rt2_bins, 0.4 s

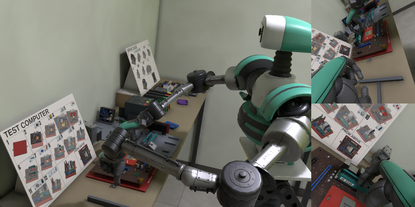R 540 -157 901, 9 -1 -100, 96 -27 9, 10, tips 15 34 124, 24 59 125, 6 59 124, -10 40 66, -21 39 59. L 525 195 967, 0 0 -100, -18 98 0, 8, tips 18 -30 107, 18 -64 108, 7 -44 74, -10 -41 66, -22 -39 60. Base. Camera 435 1057 1565, -1 -94 -35, -99 -3 10

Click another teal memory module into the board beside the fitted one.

0 128 128 122 128 129 128 222 128 128 128 128 128 128 127 128 129 128 128 128 128 128 128 128 128 128 128 128 128 234 128 128 128 128 128 128 128 128 128 128 128 128 128 128 128 128 128 128
